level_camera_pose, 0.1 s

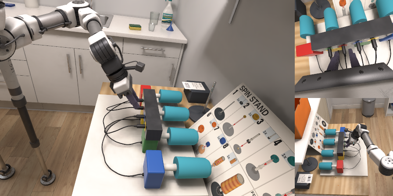R 9 403 547, 53 85 4, 7 0 -100, 30. Camera 553, 7 57 82, 99 -13 0
R502601387553585504507500400030

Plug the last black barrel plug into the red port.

R497591386553585504507500400070
